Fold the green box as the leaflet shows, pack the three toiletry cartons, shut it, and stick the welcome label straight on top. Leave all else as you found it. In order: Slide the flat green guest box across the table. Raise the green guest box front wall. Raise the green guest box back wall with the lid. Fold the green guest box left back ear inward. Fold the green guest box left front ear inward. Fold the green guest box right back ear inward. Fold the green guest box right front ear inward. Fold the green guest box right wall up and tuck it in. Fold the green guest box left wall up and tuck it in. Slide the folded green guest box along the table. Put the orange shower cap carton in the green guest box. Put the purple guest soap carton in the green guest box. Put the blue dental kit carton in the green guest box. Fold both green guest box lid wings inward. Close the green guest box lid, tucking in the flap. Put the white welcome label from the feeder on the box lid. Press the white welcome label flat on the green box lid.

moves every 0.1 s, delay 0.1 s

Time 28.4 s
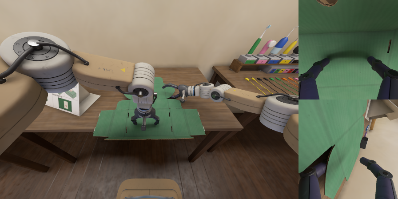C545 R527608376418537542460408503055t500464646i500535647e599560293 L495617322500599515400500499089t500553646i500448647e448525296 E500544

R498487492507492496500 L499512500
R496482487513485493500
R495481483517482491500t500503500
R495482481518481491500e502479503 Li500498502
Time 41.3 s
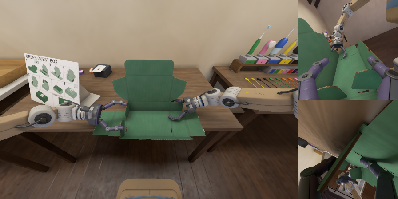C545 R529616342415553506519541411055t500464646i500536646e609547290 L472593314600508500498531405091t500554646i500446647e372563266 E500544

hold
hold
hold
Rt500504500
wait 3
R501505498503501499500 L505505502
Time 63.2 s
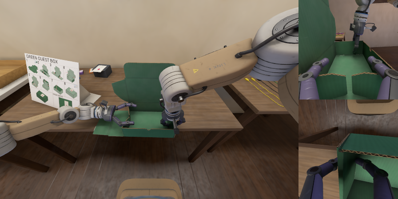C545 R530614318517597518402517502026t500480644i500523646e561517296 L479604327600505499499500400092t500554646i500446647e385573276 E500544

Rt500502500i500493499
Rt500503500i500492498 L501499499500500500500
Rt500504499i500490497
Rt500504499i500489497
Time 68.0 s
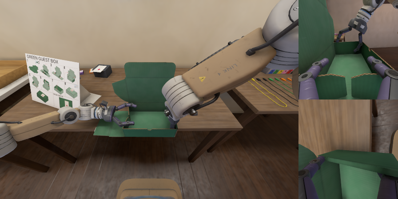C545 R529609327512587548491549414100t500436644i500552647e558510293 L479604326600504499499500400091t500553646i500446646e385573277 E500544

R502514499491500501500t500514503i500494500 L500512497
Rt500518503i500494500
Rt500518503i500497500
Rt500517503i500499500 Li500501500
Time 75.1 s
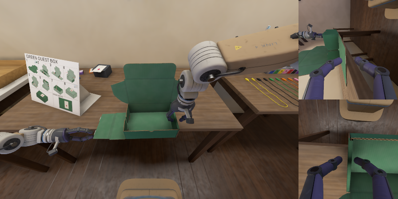C545 R533605319499600509400500497027t500478646i500522646e580512294 L424623308595525516475597495028t500523646i500478646e364560251 E500544

hold
hold
hold
R501499499
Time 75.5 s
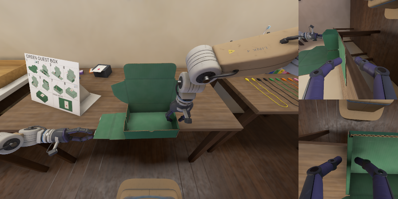C545 R533606320499600509400500496028t500477646i500522646e579515295 L424624308595525517475597495028t500523646i500478646e364560251 E500544

hold
L501498500
R501499500 L501497500
hold
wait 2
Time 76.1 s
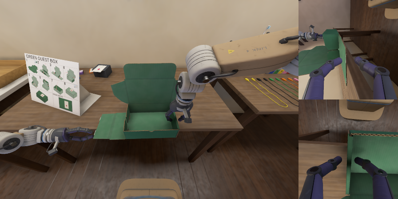C545 R533607320499600509400500496028t500477646i500522646e579515295 L424623308595525517475597495028t500523646i500478646e364560251 E500544

Rt500505500i500496500 L516498499t500495500i500505500
L530497500501499500500
Rt500505500i500496500 L537496500501499501500t500495500
Rt500505500i500496500 L534496500t500495500i500505500
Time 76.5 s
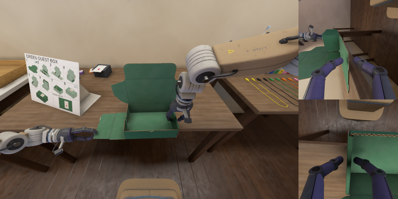C545 R533607320499600509400500496021t500481646i500519646e579515295 L432623309595525517476597495020t500518646i500482646e364560251 E500544

Rt500505500i500496500 L521496499t500495500i500505500
Rt500505500i500496500 Lt500495500
Rt500505500i500496500 L501498499t500495500i500505500
Rt500505500i500496500 L501496499500500502500t500495500i500505500
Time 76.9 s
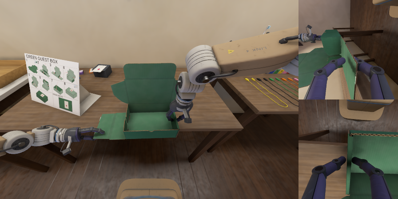C545 R533607320499600509400500496011t500487646i500515646e579515295 L439622309595526518475597495010t500513646i500486646e364561252 E500544

Rt500505500i500496500 L504483500498500510500t500494500i500505500
Rt500501500i500499500 L507470500497500518500t500494500i500505500
Rt500503498i500494498 L511463499496501523500t500500499i500505500
Rt500507496i500490495 L515463499496501525500t500497499i500503499
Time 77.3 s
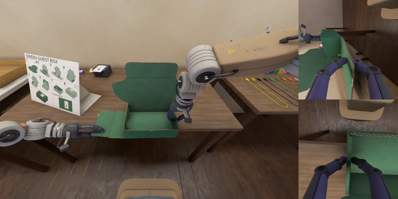C545 R533606320499600509400500496008t500489647i500513647e579515295 L441615309589542517459591492000t500508647i500491647e362554250 E500544

R500499499t500510495i500488494 L519465500496502525500t500493497i500507497
Ri500490496 L523467500496503525500t500488495i500509495e512475537
Rt500509496e496497499 L528470501496504525500i500510495
L532475501496505525500
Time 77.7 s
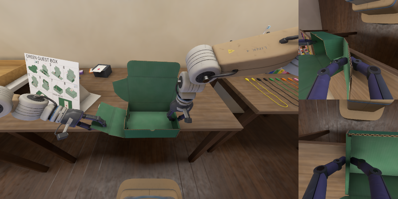C545 R533606320499600509400500496005t500489646i500511645e579514295 L448602309569572511429570489000t500508646i500493646e364544256 E500544

Rt500509496 L537479501497506524500t500491496
L541484501498505522500i500511495
L545489501498505520500
L543495500499505517500
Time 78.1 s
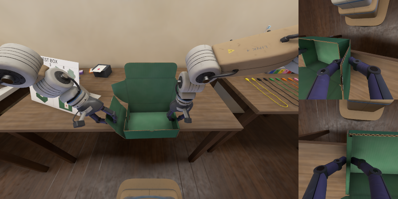C545 R533606320499600509400500496005t500490646i500511646e579513295 L462595310542591504410542493000t500507646i500492646e381530279 E500544

L528498499499503510500
hold
L501500498500500500500
hold
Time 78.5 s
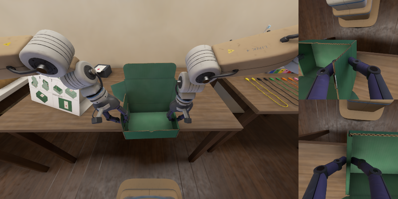C545 R532606320499600509400500496005t500490646i500511646e578513295 L470595310531595502405531496000t500506646i500491647e399523290 E500544

Lt500493497i500513494
Rt500511496i500486494 L501499499500500498500t500495498i500510496
R500500499t500519490i500475486 L500497499501500492500t500498499i500504498
R500502498t500525486i500467479 L500494499502500485500t500501500i500499500
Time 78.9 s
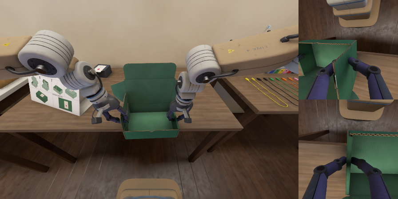C545 R532606320499600509400500496004t500490646i500511646e578513295 L470595310532595502405532496000t500507646i500491647e398523290 E500544

Ri500466479 L502490499503499481500t500503500i500497500
L504488499503499480500t500505500i500495500
R500501499 L505487500504498475500t500517499i500483499
Rt500525486 L504486502504498471500t500527498i500469498e460531467
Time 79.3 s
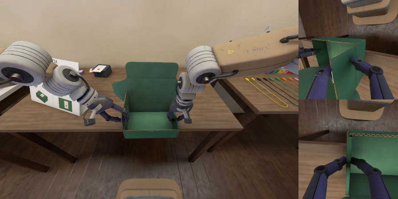C545 R533607320499600509400500496003t500491645i500510645e579514295 L472591310556583506417556497011t500514647i500487647e385531284 E500544

L500485503504497469500t500535497i500462497e463532463
L497486503504497469500t500532495i500479499
L494490503504496469500t500522496i500493500
L491496504503496468500i500502501
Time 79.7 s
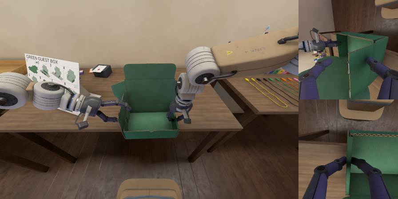C545 R533607321499600509400500496003t500491645i500510645e579514295 L472585312585551514449586498082t500553643i500454645e370544269 E500544

L489500505502497468500t500503500
L488502505502497468500t500497502
L489504505502497468500t500493503
L490507504501497471500t500491503
